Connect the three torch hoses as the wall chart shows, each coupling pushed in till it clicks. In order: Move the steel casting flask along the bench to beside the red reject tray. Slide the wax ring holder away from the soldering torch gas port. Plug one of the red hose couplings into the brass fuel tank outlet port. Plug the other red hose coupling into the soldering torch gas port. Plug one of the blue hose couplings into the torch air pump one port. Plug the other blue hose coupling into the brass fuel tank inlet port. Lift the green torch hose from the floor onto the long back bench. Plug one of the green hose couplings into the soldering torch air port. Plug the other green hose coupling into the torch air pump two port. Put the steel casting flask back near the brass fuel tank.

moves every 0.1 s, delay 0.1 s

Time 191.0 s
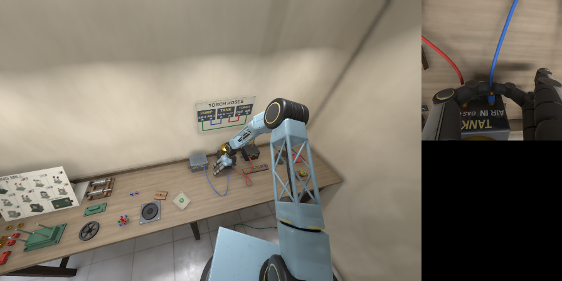C544 R532742414492600503403493477000t500488657i530602674m500508659r470594676e569576359 E515545

hold
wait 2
R499498503500499500500
R500498501
hold
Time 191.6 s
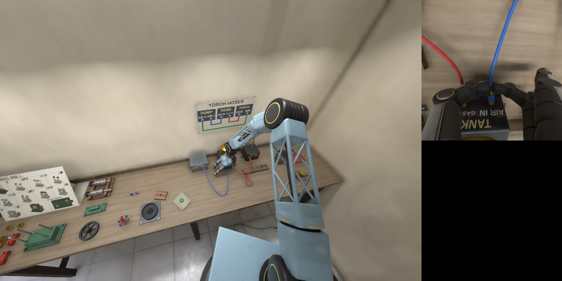C544 R532742414492600503403493477000t500488657i530602674m500508659r470594676e569576359 E515545

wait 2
R499499503
R498500504
R498500506
R498499508
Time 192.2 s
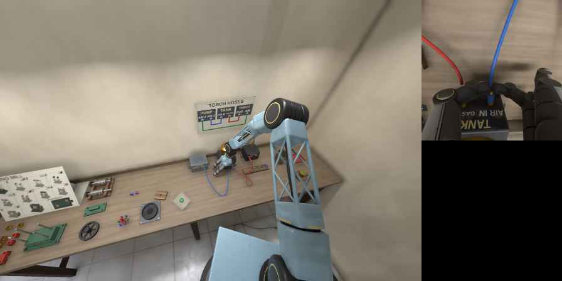C544 R532742414492600503403493477000t500488657i530602674m500508659r470594676e569576359 E515545

R497498509
R497497511
R497497512
R496497514
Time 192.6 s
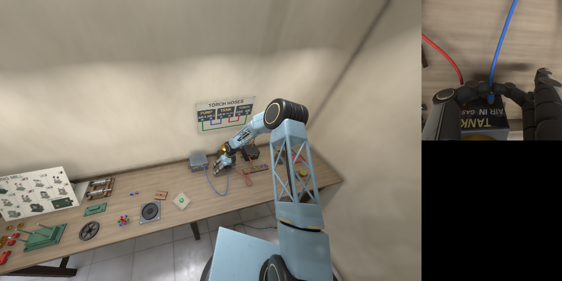C544 R532742415492600503403493477000t500488657i530602674m500508659r470594676e569576360 E515545

R496497515
R496497515
R496496516
R495496519
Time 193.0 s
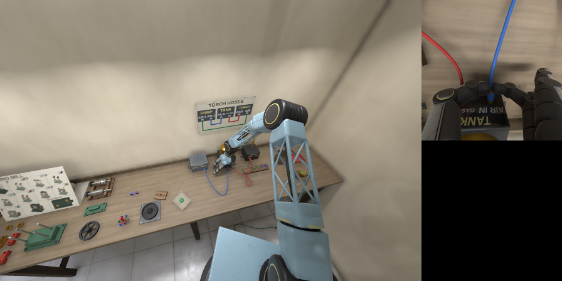C544 R531742417492600502403493477000t500488657i530602674m500508659r470594676e569577360 E515545

R500499500
hold
R499499504
hold
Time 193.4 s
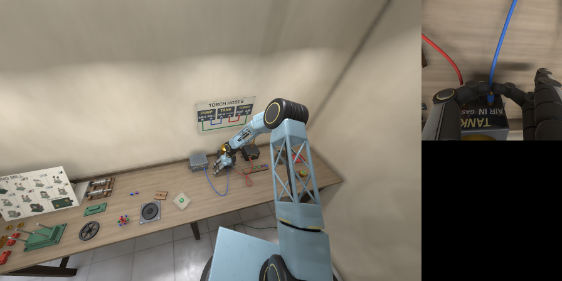C545 R532742415492600503403493477000t500488657i530602674m500508659r470594676e569576359 E515545

hold
hold
R499497503
R500497501
R500498501
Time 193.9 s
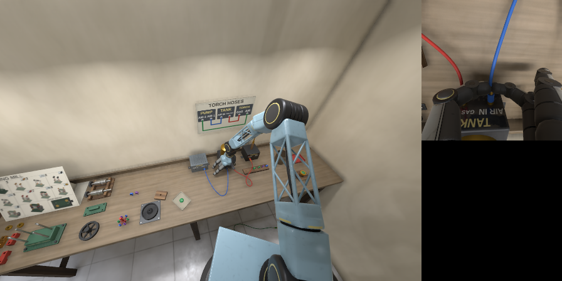C544 R532742415492600503403493477000t500488657i530602674m500508659r470594676e569576359 E515545

hold
hold
R500498503
R499498504
R499498505
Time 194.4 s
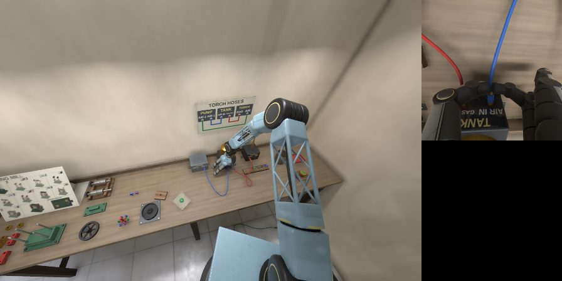C545 R532742415492600503403493477000t500488657i530602674m500508659r470594676e569576359 E515545

R499498506
R499498507
R498498508
R498498509
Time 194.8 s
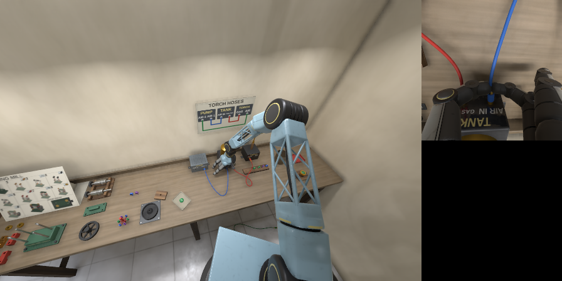C544 R531742415492600503403493477000t500488657i530602674m500508659r470594676e569576359 E515545

R498497510
R498497509
R498498506
R499498504
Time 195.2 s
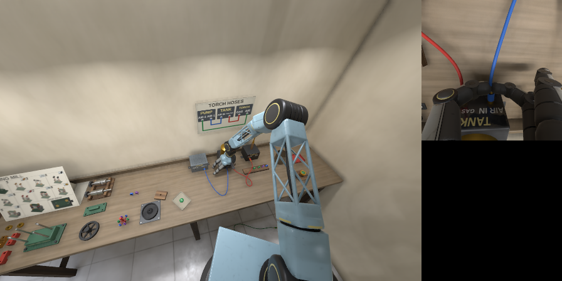C544 R531742416492600503403493477000t500488657i530602674m500508659r470594676e569577360 E515545

hold
R499498505
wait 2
R499498504
R500498503
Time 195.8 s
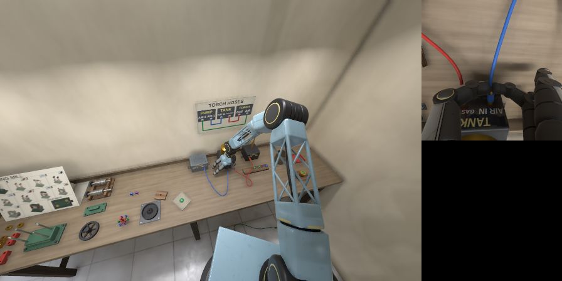C544 R531742415492600503403493477000t500488657i530602674m500508659r470594676e569576359 E515545

R500498502
R500498501
hold
hold
R500498501
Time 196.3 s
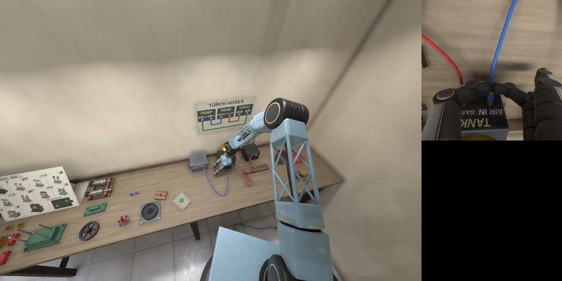C545 R532742414492600503403493477000t500488657i530602674m500508659r470594676e569576359 E515545

R500498500
R501498499
R501498499
R501498499
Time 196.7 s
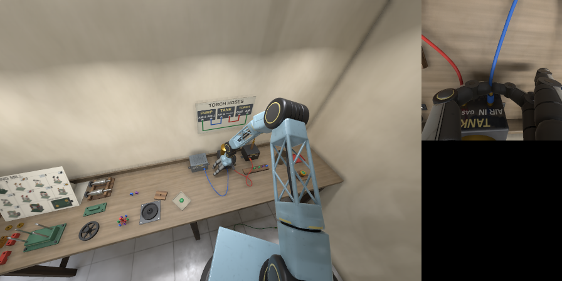C545 R532742414492600503403493477000t500488657i530602674m500507659r470594676e569576359 E515545

Rt500519487
hold
hold
R500499500
hold
hold
hold
R500500500
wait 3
Ri500503498m500472479r500501500
Rt500511492i500513491m500481487r500510496
Rt500499498i500519487m500499497r500520489
Rt500491500i500518487m500511501r500525484
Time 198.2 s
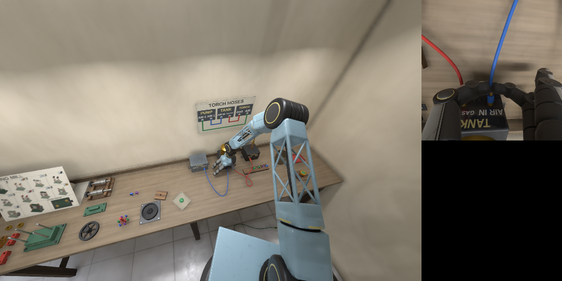C545 R532742414492600503403493477000t500488657i530605672m500507659r470600674e569576359 E515545

Rt500490501i500513490m500513502r500521485
Rt500491501i500506495m500512501
Rt500496500i500505496m500505500
Rt500499500i500505496m500501500
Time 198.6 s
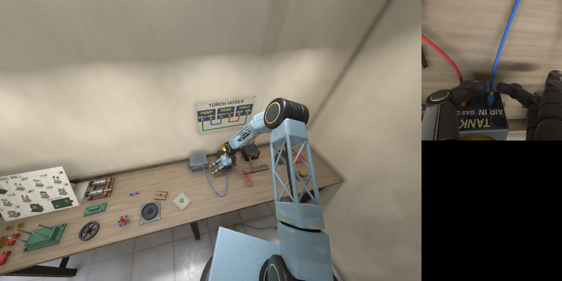C545 R532742414492600503403493477019t500478658i530618663m500521660r470624658e569576359 E515545

hold
Ri500505496m500499500
Rm500499500
hold
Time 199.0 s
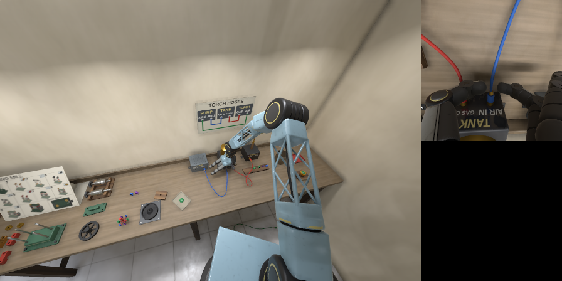C545 R532742414492600503403493477019t500478658i530623659m500520660r470624657e569576359 E515545

hold
R501489498
R503478495
R509469489501502500500
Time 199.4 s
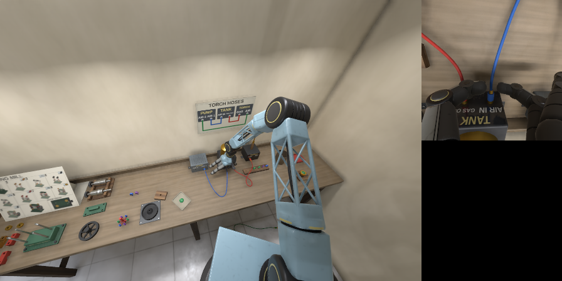C545 R532739413492600503403493477018t500478658i530625657m500520660r470624657e569574358 E515545

R516467482501505499500
R523469476502510499500
R527472472503515498500
R531476472504518498500
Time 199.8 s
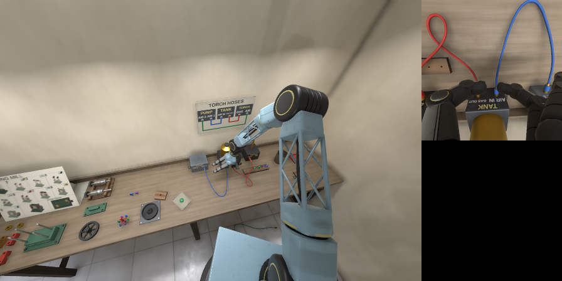C545 R540726405493600507401494487018t500478658i530625657m500520660r470624657e571560350 E515545

R532479474505519498500
R535483475505519498500
R537485476505519499500
R539488477505518499500
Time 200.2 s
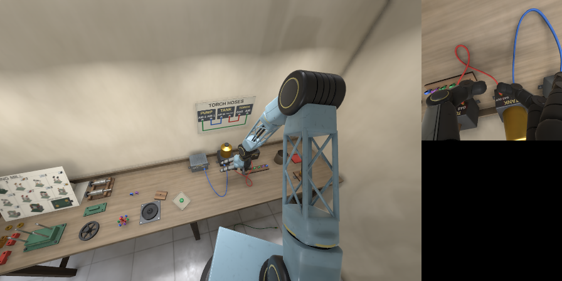C545 R554717394499599516401496515018t500478658i530625657m500520660r470625657e565545339 E515545

R541491478505518499500
R541493480506518500500
R541494480506519500500
R542495480506519500500
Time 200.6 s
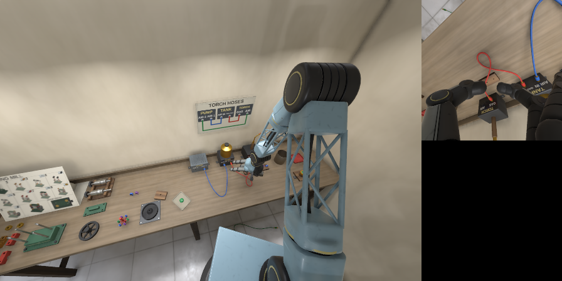C545 R572713385504597525409493541018t500478658i530625657m500520660r470625657e563537332 E515545

R541496481506518501500
R539496483506515501500
R536497484505511501500
R528497487503507500500
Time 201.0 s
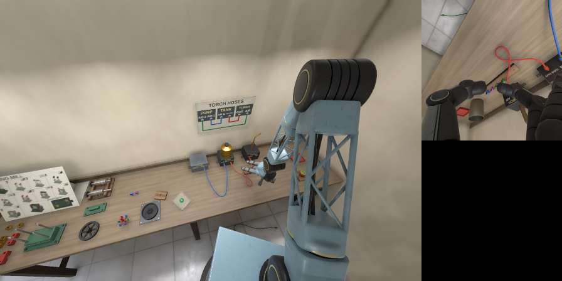C545 R589711377509594532422487561018t500478658i530625657m500520660r470625657e566535329 E515545

R521498491
R512499495500501500500
hold
hold
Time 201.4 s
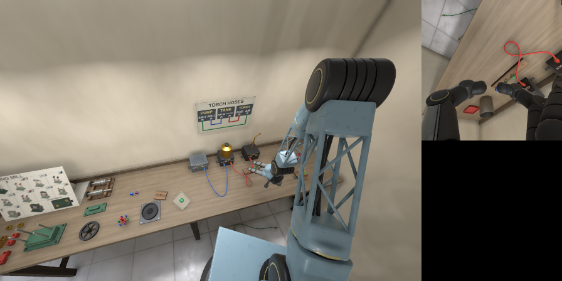C545 R597711374510594533425485565018t500478658i530625657m500520660r470625657e573534327 E515545

hold
hold
hold
B500500494
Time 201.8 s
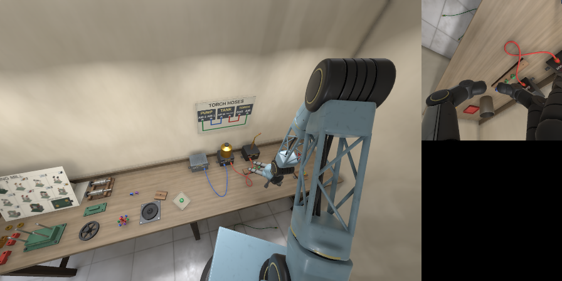C545 R596711374510594533425485565018t500478658i530625657m500520660r470625657e573534327 E515545

B500500485
B500500473
B500500463
R501500500 B500500453
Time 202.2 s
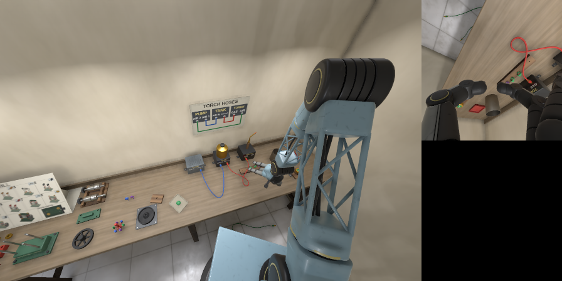C545 R596711374510594533425486565018t500478658i530625657m500520660r470625657e571534327 E515545

B500500445
R502500499 B500500437
B500500432
B500500428
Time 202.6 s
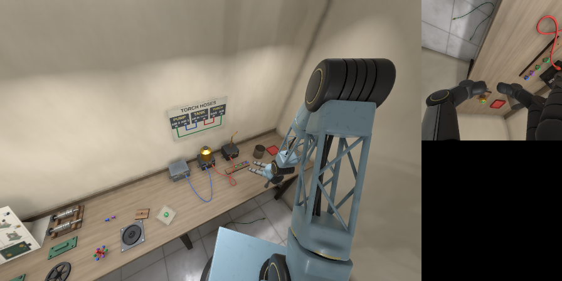C545 R597711374510594533425486565018t500478658i530625657m500520660r470625657e571534327 E515545

B500500425
B500500424
B500500426
B500500429
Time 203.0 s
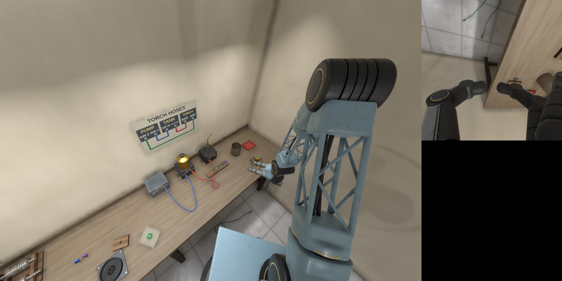C545 R597711374510594533425485565018t500478658i530625657m500520660r470625657e571534327 E515545

B500500433
B500500439
B500500446
B500500454
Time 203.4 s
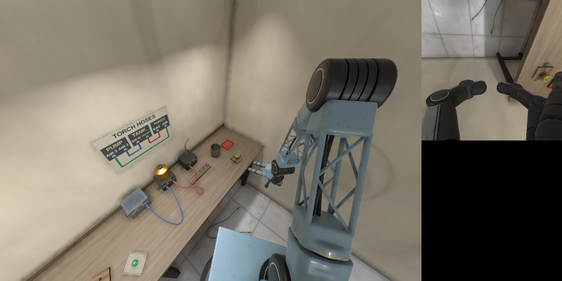C545 R597711374510594533425485565018t500478658i530625657m500520660r470625657e571534327 E515545

R499500500 B500500464
B500500475
B500500486
R498499501
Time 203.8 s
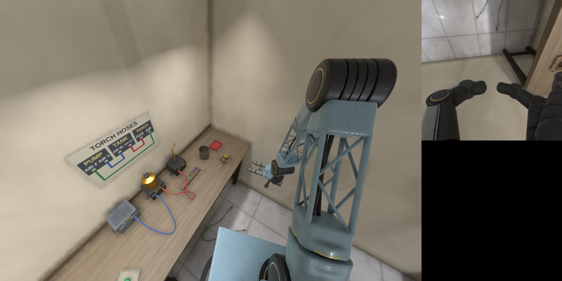C545 R597711374510594533425485565018t500478658i530625657m500520660r470625657e573534327 E515545

hold
hold
hold
hold
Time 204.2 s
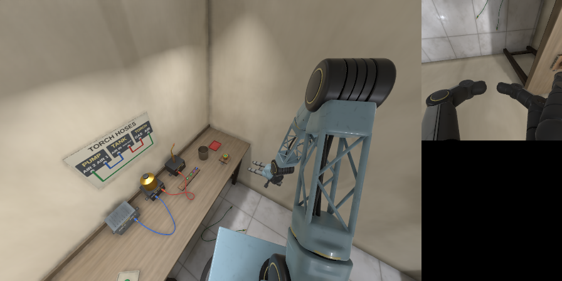C545 R596710374510594533425485565018t500478658i530625657m500520660r470625657e573534327 E515545

hold
R500503500
R500506500e500506500
R500509500e500510498
R500512500e500513498
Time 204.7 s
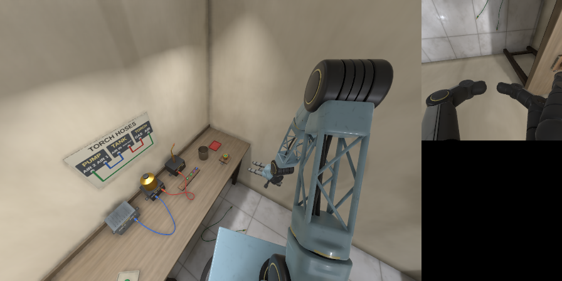C544 R596711374510594533425485565018t500478658i530625657m500520660r470625657e573534327 E515545

R500515500e500515499
R500519500e500519500
R500522500e500521501
R500524500e500524503
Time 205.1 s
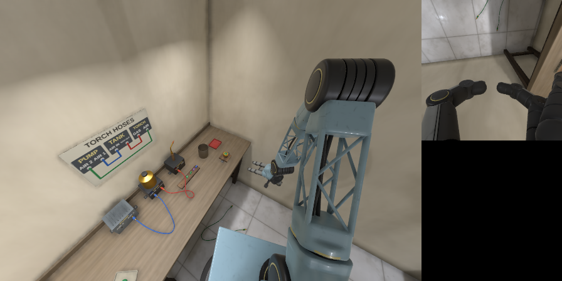C545 R596711374510594533425485565018t500478658i530625657m500520660r470625657e573534327 E515545

R500525500e500525504
R500524500e500523503
R500520500e500521500
R500520500e500521500
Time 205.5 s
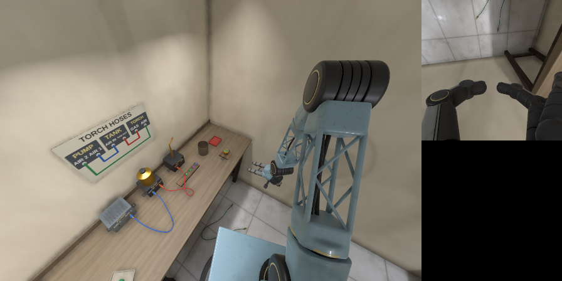C545 R596712374510594533425485565018t500478658i530625657m500520660r470625657e573535329 E515545

R500519499e500520499
R500520500e500520499
R500520500e500521500
R500520500e500520500
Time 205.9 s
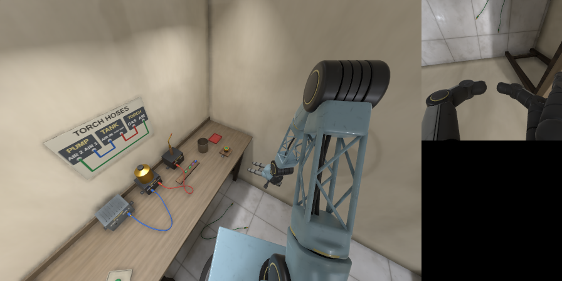C545 R596712374510594533425485565018t500478658i530625657m500520660r470625657e573535328 E515545

R500521500e500521501
R500520500e500521500
R501519500e500520499
R501519500e500519499
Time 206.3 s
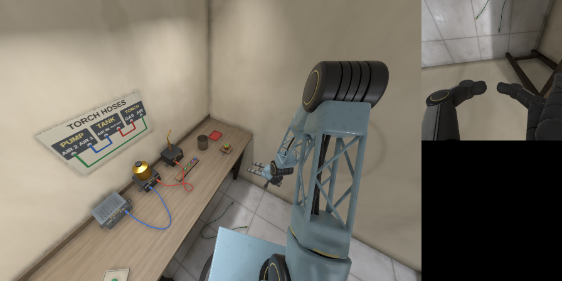C545 R596712374510594533425485565018t500478658i530625657m500520660r470625657e573535329 E515545

R500519499e500520499
R500521500e500521501
R500520500e500520500
R500521500e500521500
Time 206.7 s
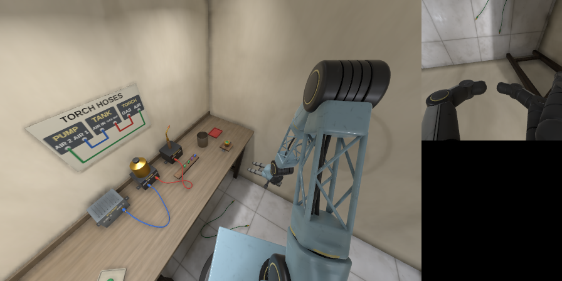C545 R596712374510594533425485565018t500478658i530625657m500520660r470625657e573535329 E515545

R500521500e500521499
R500522500e500522500
R500521500e500521500
R500520500e500520500
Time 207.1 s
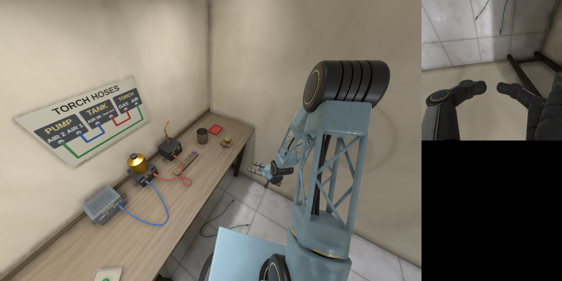C545 R596712374510594533425485565018t500478658i530625657m500520660r470625657e573535328 E515545

R500519500e500520499
R500521500e500521500
R500521499e500521500
R500521500e500521501
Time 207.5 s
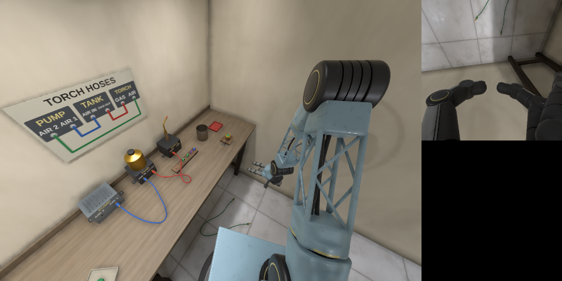C545 R596712374510594533425485565018t500478658i530625657m500520660r470625657e573535328 E515545

R500520500e500520500
R500520500e500521500
R500519500e500519499
R500519500e500519499
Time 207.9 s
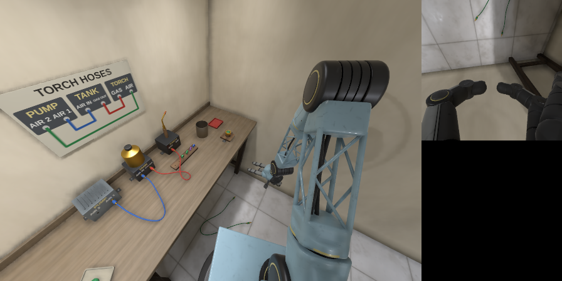C545 R596712374510594533425485565018t500478658i530625657m500520660r470625657e573535328 E515545

R500520500e500520499
R500521500e500521500
R500521500e500521501
R500521500e500521501
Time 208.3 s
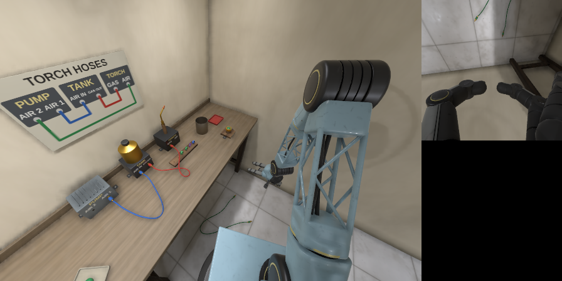C545 R596712374510594533425485565018t500478658i530625657m500520660r470625657e573535328 E515545

R500520500e500520500
R500519500e500520499
R500520500e500520499
R500520499e500520499
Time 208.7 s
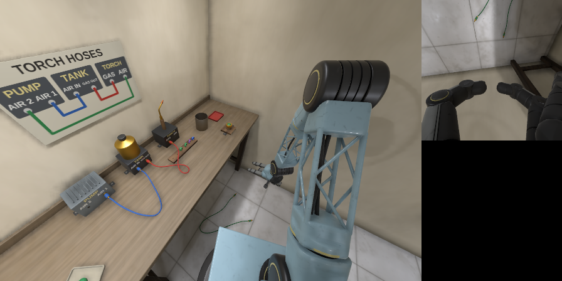C545 R596712374510594533425485565018t500478658i530625657m500520660r470625657e573535328 E515545

R500518499e500519498
R500515500e500516496
R500513500e500514496
R500509500e500510498
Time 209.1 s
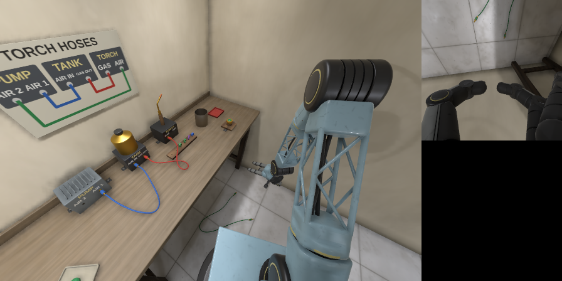C545 R596711374510594533425485565018t500478658i530625657m500520660r470625657e573534327 E515545

R500506500e500506500
hold
hold
hold
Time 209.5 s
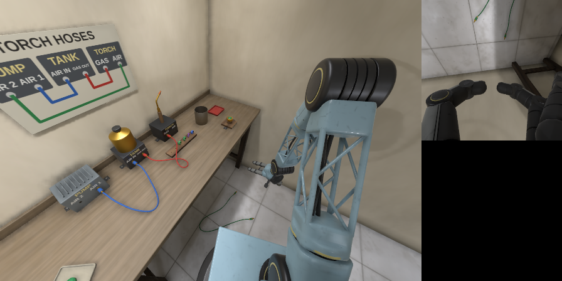C545 R596710374510594533425485565018t500478658i530625657m500520660r470625657e573534327 E515545

R500510498
R499520495500501500500
R498531493500502501500
R498536492499503501500
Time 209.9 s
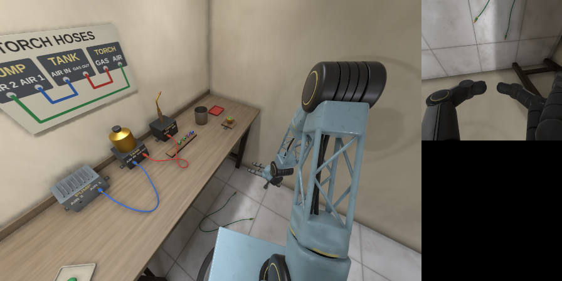C545 R596714373510594533425485565018t500478658i530625657m500520660r470625657e572537330 E515545

R498544491498505501500
R497548489498508501500
R498551488499509502500
R498551488499509502500
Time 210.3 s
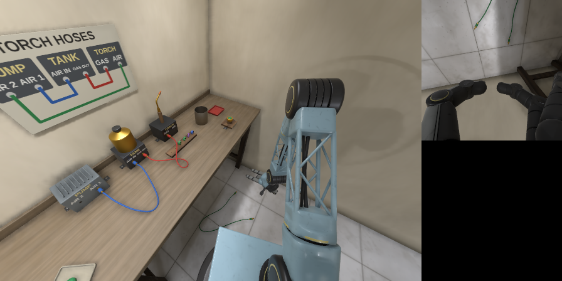C545 R595732369511595530431486571018t500478658i530625657m500520660r470625657e571553345 E515545

R497551488498510502500
R497551489498510501500
R497551489498509501500
R497551489498509502500
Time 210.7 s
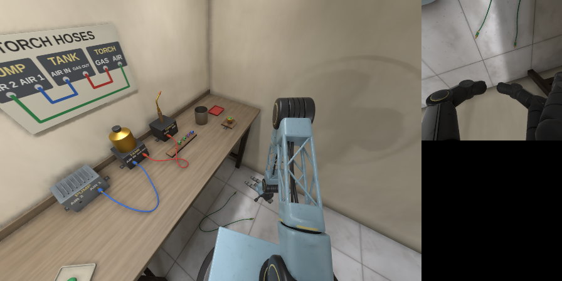C545 R594755364512596526442486580018t500478658i530625657m500520660r470625657e572574358 E515545

R497551489498509502500
R497551488498509501500
R497551488498510501500
R497550488498510501500
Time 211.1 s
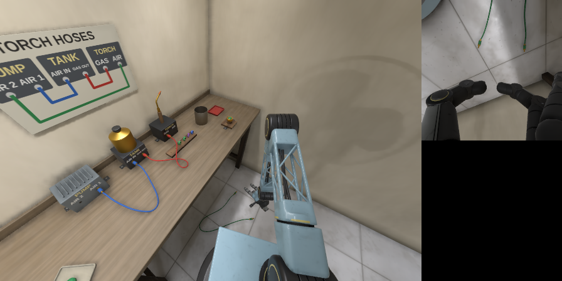C545 R593777360513597521454487588018t500478658i530625657m500520660r470625657e573597366 E515545

R497551489499509501500e506552507
R496551490499509501500e504552505
R497551490498510501500
R496550490498509500500
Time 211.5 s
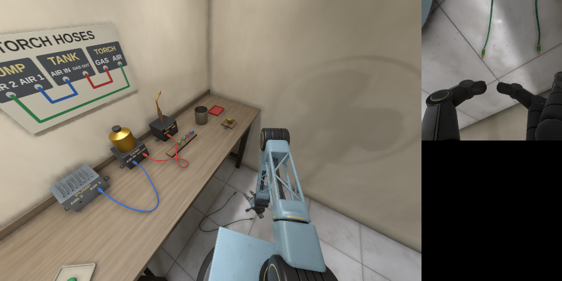C545 R592799355514598516468489594018t500478658i530625657m500520660r470625657e574620369 E515545

R496549491499508500500
R495546492499507501500e503547496
R496541493499505501500e504541495
R497536494500503500500e500536495
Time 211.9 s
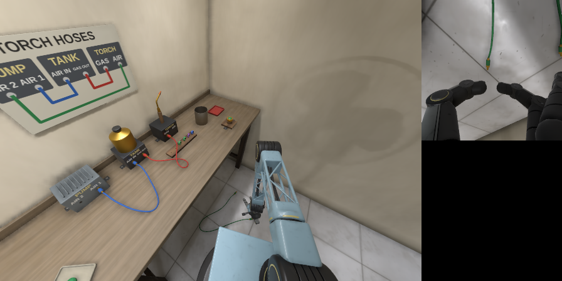C545 R590821351515598512480491598018t500478658i530625657m500520660r470625657e574641369 E515545

R498529496e498530495
R498524497e500525495
R498518498e499519496
R499513497
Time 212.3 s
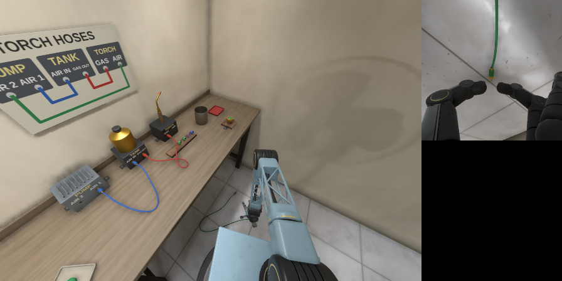C544 R589834349516598511483491598018t500478658i530625657m500520660r470625657e574654367 E515545

R499506499
hold
hold
hold
